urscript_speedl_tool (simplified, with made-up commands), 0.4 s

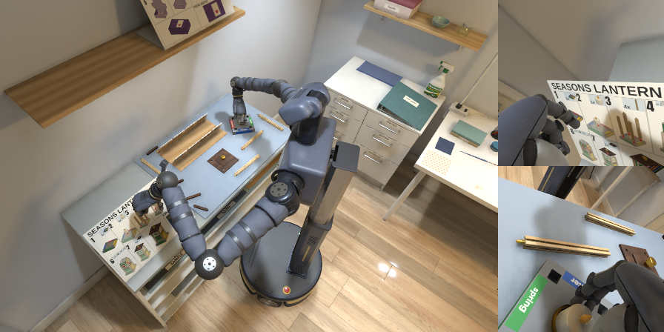R 12 1355 1385, 0 100 0, 22 0 -98, 30, tips 15 23 124, 24 68 126, 6 68 125, -10 43 56, -22 42 51. L -348 1096 614, 0 100 0, 99 0 12, 54, tips 15 1 124, 15 -94 125, 6 -43 75, -10 -40 66, -21 -39 60. Base. Camera 1415, 3 79 61, 100 -4 0

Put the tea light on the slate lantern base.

right: speedl(in_tool([-0.001, 0.001, -0.011, -0.02, -0.02, 0.00]), a=5)
right: rq_move(157)
right: set_thumb([-0.005, -0.064, 0.015])
right: set_index([0.004, 0.041, 0.009])
right: set_middle([0.000, 0.035, 0.009])
right: set_ring([0.000, 0.000, 0.000])
right: set_little([0.000, 0.000, 0.000])
left: speedl(in_tool([0.000, 0.000, 0.000, 0.00, 0.00, 0.00]), a=5)
left: rq_move(112)
left: set_thumb([0.000, 0.000, 0.000])
left: set_index([0.000, 0.000, 0.000])
left: set_middle([0.000, 0.000, 0.000])
left: set_ring([0.000, 0.000, 0.000])
left: set_little([0.000, 0.000, 0.000])
set_base([0.000, 0.000, 0.000])
